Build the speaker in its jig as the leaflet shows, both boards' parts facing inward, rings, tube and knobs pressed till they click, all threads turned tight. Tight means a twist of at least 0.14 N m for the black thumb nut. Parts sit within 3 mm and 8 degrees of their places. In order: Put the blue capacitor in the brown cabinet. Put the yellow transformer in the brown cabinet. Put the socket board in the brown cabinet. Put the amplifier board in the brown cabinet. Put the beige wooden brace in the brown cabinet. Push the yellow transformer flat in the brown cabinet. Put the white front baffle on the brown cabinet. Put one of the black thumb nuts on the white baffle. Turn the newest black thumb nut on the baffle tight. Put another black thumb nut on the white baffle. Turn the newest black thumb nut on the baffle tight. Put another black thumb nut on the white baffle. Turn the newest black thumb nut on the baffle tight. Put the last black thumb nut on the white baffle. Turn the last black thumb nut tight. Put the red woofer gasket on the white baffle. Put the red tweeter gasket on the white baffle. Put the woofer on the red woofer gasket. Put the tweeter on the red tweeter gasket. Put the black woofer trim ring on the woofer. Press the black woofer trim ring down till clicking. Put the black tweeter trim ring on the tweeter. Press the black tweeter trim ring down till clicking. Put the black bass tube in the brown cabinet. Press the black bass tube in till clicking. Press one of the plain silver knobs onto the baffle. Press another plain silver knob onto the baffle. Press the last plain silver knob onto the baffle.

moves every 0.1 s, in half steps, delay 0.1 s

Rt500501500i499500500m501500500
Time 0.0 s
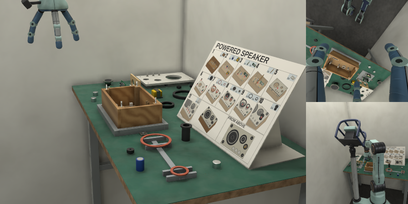C518 R425540540500600500465500594142t500418647i571541647m429541647e375457471

R504494495t500512500i490494500m510494500
R510486489
R530482468499502497500t500511499i491495499m509495499
R556484441499506497500t500507499i491495499m509495499
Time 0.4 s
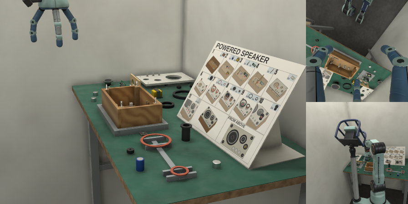C518 R426538538501600500465500594126t500429647i561535647m439535647e374457471

R576490420497508497500t500506500i490495500m510495500
R586500409497508497500t500505500i490494500m510494500
R589510406496510494500t500505500i489494500m511494500
R590516402494510492500t500507500i490494500m510494500
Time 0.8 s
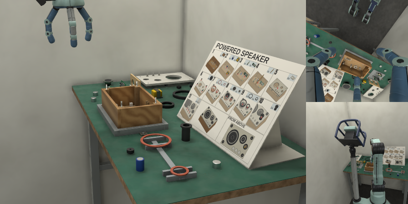C518 R445538517503600498472502596102t500437647i549529647m451529647e373457471

R588522403494510492500t500508500i490494500m510494500
R587528405494512494500t500509500i490494500m510494500
R588538407494512492500t500509500i490494500m510494500
R586546409494512492500t500509500i490494500m510494500
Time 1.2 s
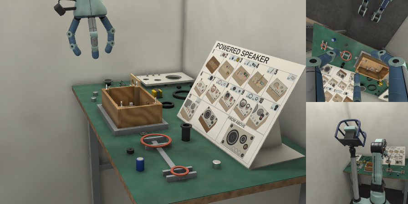C518 R462542499506600495479506598080t500446647i539523647m461523647e377458474

R580554413494512492500t500508500i490494500m510494500
R579566417494512492500t500512500i490494500m510494500
R572580423496512492500t500512500i494497500m506497500
R564592429497512490500t500512500i496497500m504497500
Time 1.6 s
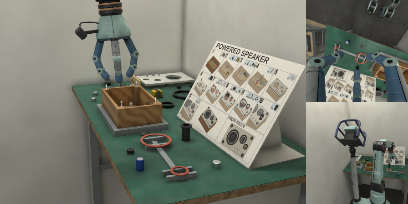C518 R481558478510599492489509599052t500460647i527516647m473515647e394462476

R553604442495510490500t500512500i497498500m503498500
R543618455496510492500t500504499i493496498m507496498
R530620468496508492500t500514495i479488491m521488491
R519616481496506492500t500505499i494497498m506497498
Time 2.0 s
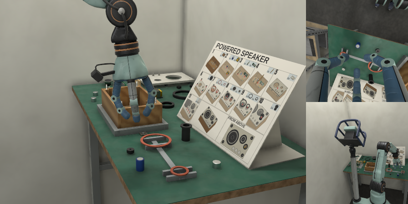C518 R491581467515598489496512599032t500471645i519511645m481511645e410470475

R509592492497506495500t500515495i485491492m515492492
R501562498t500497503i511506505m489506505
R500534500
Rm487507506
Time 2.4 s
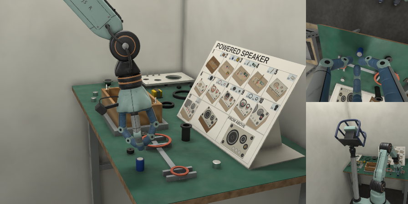C518 R492595466516598487499513599019t500479644i514508643m486508643e418475475

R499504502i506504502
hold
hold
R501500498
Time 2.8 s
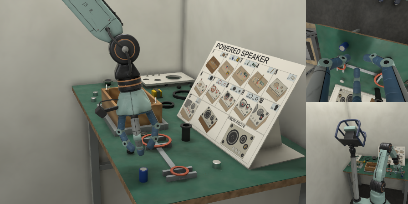C518 R492596466516598487499513599037t500473647i523513647m477513647e419475475

R499498491
R498498482
R498500480501502498500
R499502483
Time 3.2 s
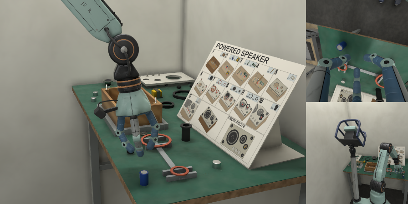C518 R492596463517598488500513599037t500473647i523514647m477513647e418475474

R499502489
hold
hold
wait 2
R501494490
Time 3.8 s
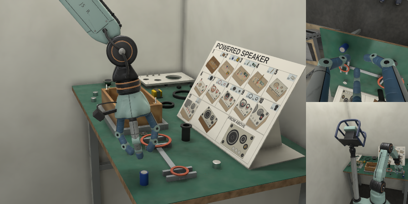C518 R492596462517598488500513599037t500473647i523514647m477513647e418475474

R506490477499504502500
R512492453499508502500
R515498437500512500500
R510504446500510500500
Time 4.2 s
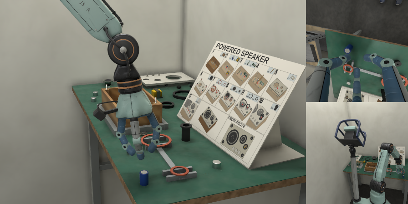C518 R493595454516598487504513599037t500473647i523514647m477513647e419476470

R505510468
R503508486498502499500
hold
R500500500
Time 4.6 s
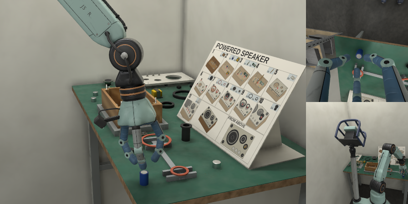C518 R494596448515598486508513599037t500473647i523514647m477513647e421477469

hold
hold
R500518500
R500534500502500501500
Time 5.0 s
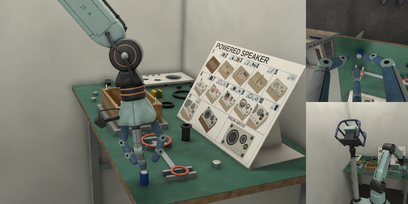C518 R494598448515598486508513599037t500473647i523514647m477513647e422478468

R500542500
R500536500
R497522501
hold
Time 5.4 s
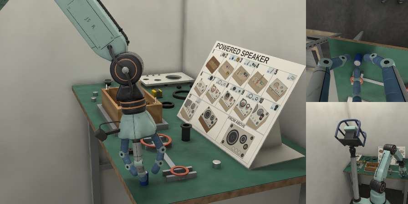C518 R494605448515598487508512599037t500473647i523514647m477513647e426481468

hold
hold
Rt500505500i496497500m505497500
hold
Rt500505500i495497500m505497500
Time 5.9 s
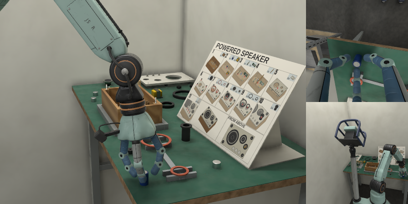C518 R494605448515598487508512599034t500476647i522513647m478512647e425481468

Rt500505500i495497500m505497500
Rt500505500i495498500m505497500
Rt500505500i495497500m505497500
Rt500505500i495497500m505497500
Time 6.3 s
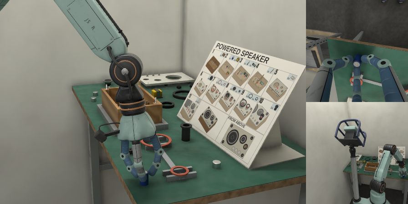C518 R494605448515598487508512599021t500482647i516509647m484509647e425481468

Rt500501499i498499499m503499499
Rt500507496i491495495m510495494
Rt500513493i484491490m517490489
Rt500516492i479488487m521488487
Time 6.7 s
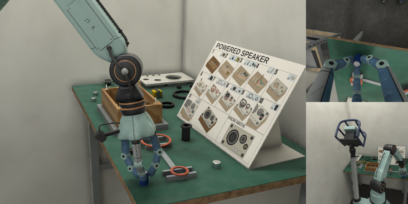C518 R494605448515598487508512599017t500483646i515508647m486508647e425481468

hold
R500492500
R500476500
R500450506500498500500m519489488
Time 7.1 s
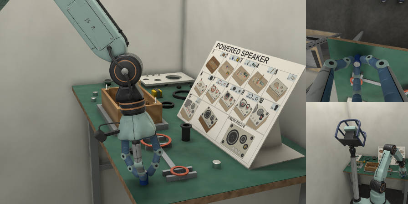C518 R494604448515598487508512599016t500484646i515508646m486508646e424480468

R500420519500494500500
R497412547499486502500
R494426587501482503500
R494446616501478503500
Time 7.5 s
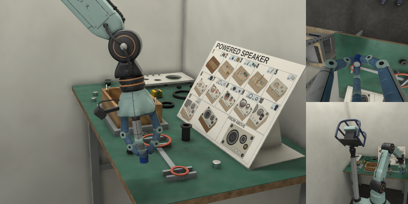C518 R493588456516598487501513599016t500484646i514508646m486508646e414472473

R493466626501474503500
R492480630501472503500
R491488632502472501500
R491492634502470501500
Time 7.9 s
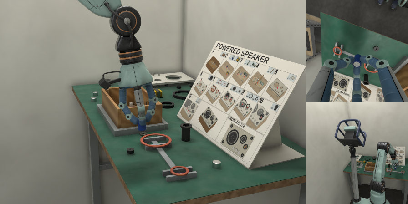C518 R492580483517598490482513598016t500484646i514508646m486508646e410470481

R491494632502468501500
R492496635502468501500
R491500632502470501500
R491504632502470501500
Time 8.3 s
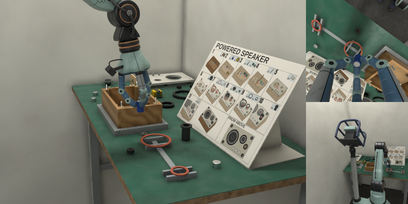C518 R490579513518598495460512591016t500484646i514508646m486507646e411473489

R492504630503472499500
R491506632503472499500
R491508634503474499500
R492516630503476499500
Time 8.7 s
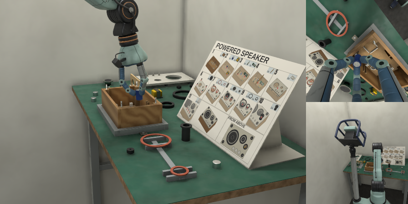C518 R489580538519598498443512582016t500484646i514508646m486507646e413477498

R493526626503478499500
R494542599501482498500
R496560556501490498500
R500562519503496499500
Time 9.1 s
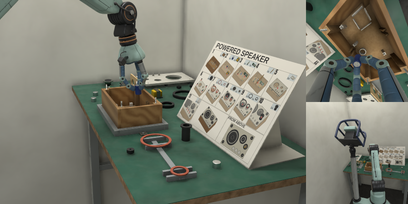C518 R487585564520598501431513571016t500484646i514508646m486507646e417486511

R501550503
R501530498
R500516500
R500504500
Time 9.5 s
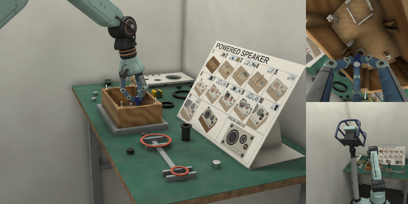C518 R487596567520598503430513570016t500484646i514508646m486507646e419491514

hold
hold
hold
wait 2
R500500500499500504500
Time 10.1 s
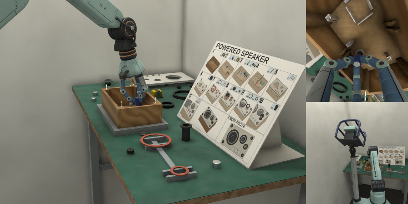C518 R487597567520598503430513570016t500484646i514508646m486507646e419491514

R499502497496500511500
R499506497496498513500
R500510500
R500510500
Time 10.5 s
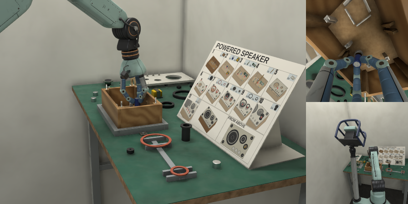C518 R487598567514599501429509569016t500484646i514508646m486507646e421494515

R500510500
R500512500
R500512500
R500512500
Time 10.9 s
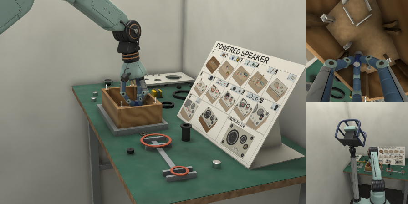C518 R487600567514599501429509569016t500484646i514508646m486507646e422495516

R500512500
R500512500
R500510500
R500508500
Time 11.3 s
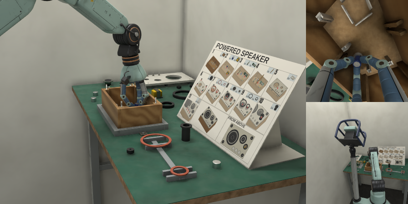C518 R487603567513599501429509569016t500484646i514508646m486507646e423496516

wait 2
Rt500514493i480489488m518490489
Rt500507497i490495495m509495496
R500500500500502500500t500499500i501500500m500500501
Rt500498500i502501500m498501500
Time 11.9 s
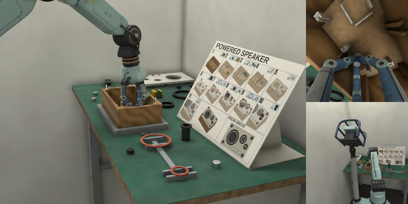C518 R487603567514599501429509570017t500483646i515509647m486508647e423497516

R500500500498500499500t500496500i504502500m497502500
Rt500497500m497502499
Rt500497500
Rt500499500m497501500
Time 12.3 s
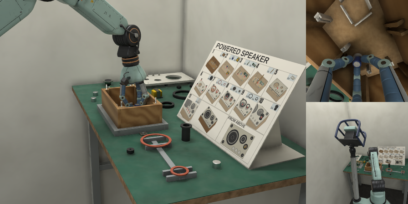C518 R487603567514599500429510570024t500480646i518510647m484510646e423497516

hold
R500498500t500495500i505503500m492503500
R500484500t500491500i508505500m487506500
R502464501500502500500m486507500
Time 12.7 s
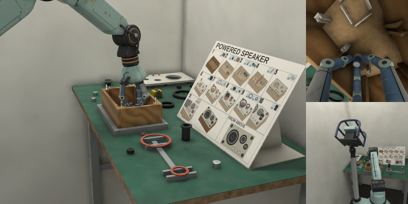C518 R486602566514599500429510570034t500475646i522512647m479513646e422496516

R502434501500512500500m488505500
R500414500499528502500m491503500
R499416497500558500500
R496432492498588499500m501499500
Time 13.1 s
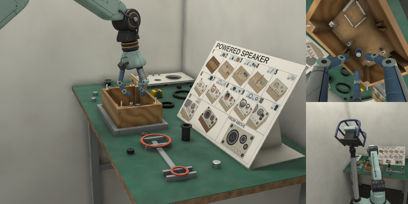C518 R486586566514599497447510584049t500470646i527515647m468518646e419490514

R490448486499600497500m505498500
R484456480498604493500
R480466472497604490500m504498501
R475476466496606488500
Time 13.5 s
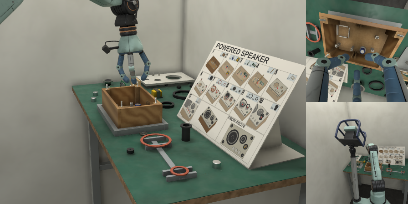C518 R483576561512598486521511597046t500470646i527515647m472516646e416487513

R472484463495606484500
R469488460496602482500
R469498460496590482500
R472504463496578482500
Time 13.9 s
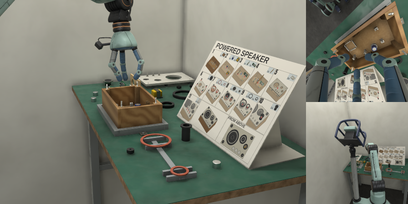C518 R477573553510596475583506556045t500470646i527515647m473515647e413483511

R481508475496554486500
R490510486498532493500
R496508494499514497500
hold
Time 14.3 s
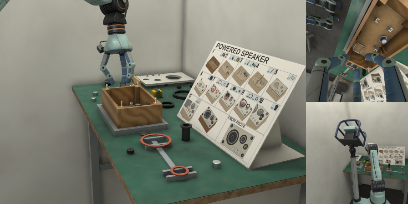C518 R474575549509595471595500531045t500470646i527515647m473515647e412482510

R500500500500500500500
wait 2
B501501500
B505505500
B510510500
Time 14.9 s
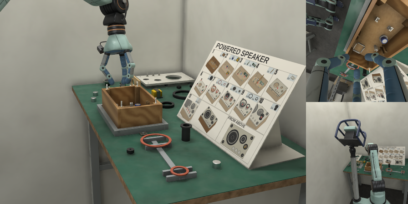C518 R474575549509595471595500531045t500470646i527515647m473515647e412482511

B516515499
B521519499
B526524499
B529528500
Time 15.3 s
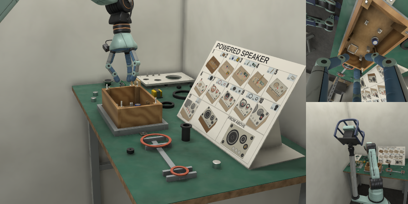C518 R480575560509595471595500531045t500470646i527515647m473515647e417482521

B533531499
B535533499
B537535499
B538536499
